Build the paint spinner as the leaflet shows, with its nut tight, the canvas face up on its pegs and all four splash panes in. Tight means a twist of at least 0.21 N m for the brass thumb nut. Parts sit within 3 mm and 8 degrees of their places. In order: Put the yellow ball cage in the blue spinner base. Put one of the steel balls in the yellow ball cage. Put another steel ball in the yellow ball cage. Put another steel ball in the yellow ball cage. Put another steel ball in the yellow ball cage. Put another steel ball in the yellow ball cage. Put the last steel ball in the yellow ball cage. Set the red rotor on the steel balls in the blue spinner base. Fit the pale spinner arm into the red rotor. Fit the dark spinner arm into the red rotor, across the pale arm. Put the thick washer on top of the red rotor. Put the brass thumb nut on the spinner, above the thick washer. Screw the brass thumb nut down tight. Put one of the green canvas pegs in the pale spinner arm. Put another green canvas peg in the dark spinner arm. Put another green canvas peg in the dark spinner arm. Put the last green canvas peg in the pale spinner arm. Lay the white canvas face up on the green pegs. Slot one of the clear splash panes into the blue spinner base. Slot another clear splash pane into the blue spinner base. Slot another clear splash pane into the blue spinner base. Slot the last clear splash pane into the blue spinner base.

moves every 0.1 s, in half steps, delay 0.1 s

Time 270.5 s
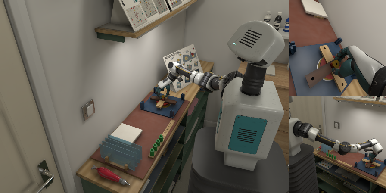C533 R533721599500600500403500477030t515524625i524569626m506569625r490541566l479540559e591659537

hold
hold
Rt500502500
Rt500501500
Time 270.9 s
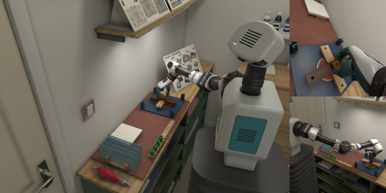C533 R533721598500600500403500475030t515524625i524569626m506569625r490541566l479540559e590659537

R503496495
hold
Rt500501499
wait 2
R502494496500504500500t500504500i500494499m500495500
R502494496500510500500
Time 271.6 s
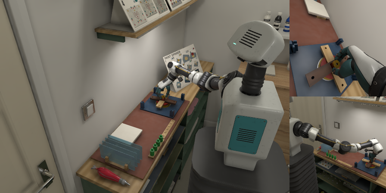C533 R533722598500600500403500476029t515525624i524569626m506569625r490541566l479540559e590659537

R502496496500524500500t500498500i500495500m500495500
R503496495502540499500t500506499i499498500m500498499
R505496496502554499500t502519495i498493498m500494497r500500498l500500498
R505496496500564500500t503529490i498488495m500489494r500500497
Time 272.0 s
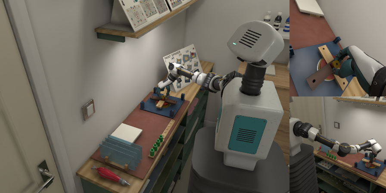C533 R533722598501600500400501492025t515525624i524564626m506565626r490541566l479540559e600660537

R502496496501566502500t504529489i498485495m499486494r500500497l501500497
R499496496501564502500t504528489i497483494m499484493r500500497
R499494496501562502500r500500497l501501498
R500494497500564500500t505527490i497484495m500485494r500500497l500500498
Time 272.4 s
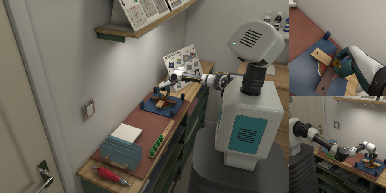C533 R533722598501600500407501537021t514529624i525564625m505565625r490540562l479540556e614659536

R500496497500564500500t505526490i497485495r500500497l500500498
R500496497500562500500t506525491i497486495m500486494l500500498
R500496497500562500500t507523492i497487496m500486495r500501498l500501498
R500496497500498500500t507522493i498488496m500487495l500501498
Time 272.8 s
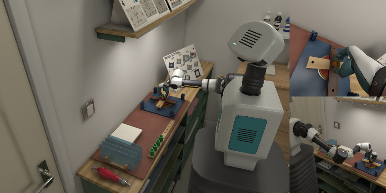C533 R533722598500600500433500574021t512529624i524564625m506566625r490540559l479540553e615665533

Rt508522493m499486495r499501498
Rl500501499
Ri497487496m499487495r500501499
hold
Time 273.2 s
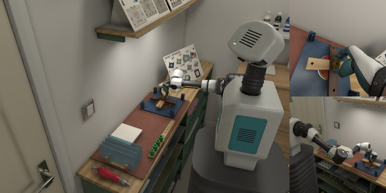C533 R533722598500600500432500573021t514529624i525564625m506565625r490541557l478541551e615665533

Rt505521493i498489496m500489495
Rt502510497i499495498m500495498
Rt500499500i500501500m500501500
Rt500497500i500502500m500502500
Rt501496500i500504500m500504500
Rt501495500i500505500m500505500r500499502l500499501
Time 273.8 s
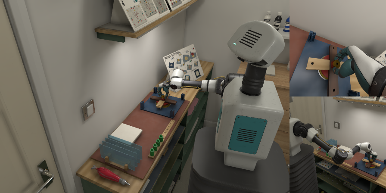C533 R533722598500600500432500573026t514526624i525566625m506568626r490542556l478542551e615665533

Rt501497500r500498506l500499503
Ri499502500m500501500l500499503
Rl501498505
Rr500500502l500499503
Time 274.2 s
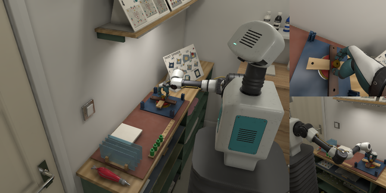C533 R533722598500600499432501573034t515523624i524571625m506572626r490540562l478540554e615665533

R502498499t500501501i500499500m500498500r500500504l501499505
Rt500503500i500498500m500498499l500500503
Rt500500501i500499500m500499500
Rt500501500
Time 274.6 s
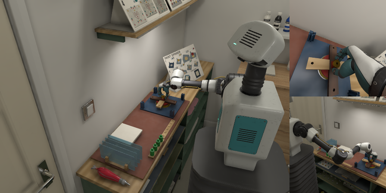C533 R533722598500600499432500573031t515524625i524570625m506570625r490540566l478539559e615665533

Rt500499500
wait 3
Rt500501500
R497496500
hold
R499498498
hold
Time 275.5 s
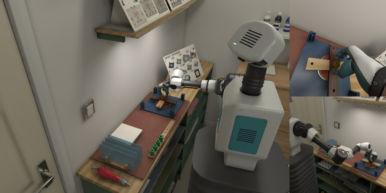C533 R533722598500600499432501573031t515524624i524570625m506570626r490540566l478539559e615665533

hold
Rt500502500i500498500m501497500
Rt500505500i500495500m501495500
Rm500495500
Rt500499500i500495500m500494500
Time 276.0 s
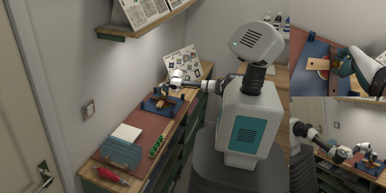C533 R533722598500600499432501573027t515526624i524567625m507567626r490540566l478539559e615665533

Rt500503499i500499499m500498499
Rt501517496i499493498m500493497r500500498l501500499
Rt503529490i498488496m499488494r500500497l501500497
Rt504533487i498485495m499485493
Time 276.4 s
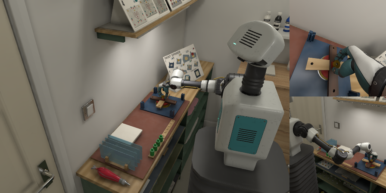C533 R533722599500600499432501573023t515527624i524564625m507565625r490540565l479539559e615665533

Rr500500497l501500497
R499494498503506500500t504532487i498485495m499484493r500500497
R499494498503512500500r500500497l500500498
R499494498500518500500i497485495r500500497l500500498
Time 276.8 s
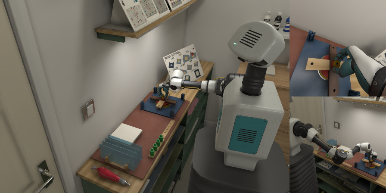C533 R533722598500600500434500575021t514529624i525564625m506565625r491540561l479539555e615665532

R499494498500520500500
R499496498500520500500r499501498l500501498
R499494498500520500500
R500494500500520500500
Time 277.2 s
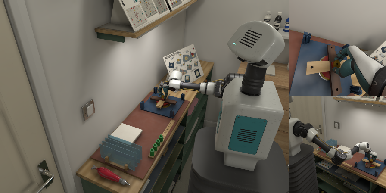C533 R533722598500600500444500583021t512528624i524563625m506565625r490540558l479540553e613668531

R500496500502520499500t509532487r500501498l500501499
R500494500502516499500
R502494499500512500500
R502496499500508500500t511532487r500502499l500501499
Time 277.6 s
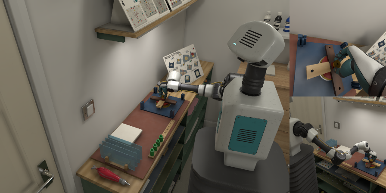C533 R532722598500600500455500589021t510528624i524563625m506565625r490541556l478541552e611671529

R502496499500508500500
R502494499500508500500t512533487
R502494499502508499500
R502496499502508499500
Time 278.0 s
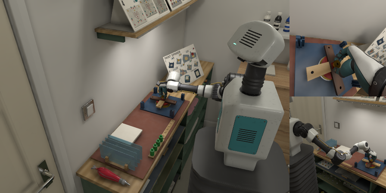C533 R533722598500600500459500591021t511528624i524563625m506565625r490543556l478542551e610672529

R502496499500508500500t513533487
R500494500500508500500
R500496497500500500500
hold
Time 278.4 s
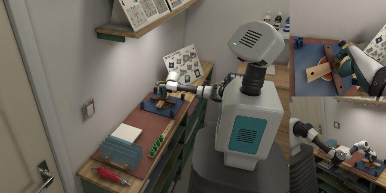C533 R533722598500600500463500593021t511528624i524563625m506565625r490543556l478542551e609673528

Rt513533486
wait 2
Rt512528490i497487496m500486494
Rt505512497i499495498m500494498
Rt500499500i500501500m500501500
Rt500497500i500503500m499502500
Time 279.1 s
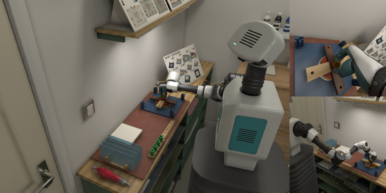C533 R533722598500600500461500592022t512528624i525564625m506566626r490543556l478542551e609673528

Rt501496500i500504500m499504500
Rt502494500i499507500m500506500r500499504l501498502
Rt503496500i499505500m500504500l500499503
Rt502499500r500498507l501498506
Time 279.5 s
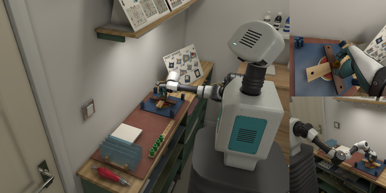C533 R533722598500600500461500592034t513522624i524570625m506572626r490542558l478541552e609673528

Rt502499500i500502500m500501499l500499504
R500484497r500501503
R500468497r500500502l500500502
R499458483500494500500r500500502
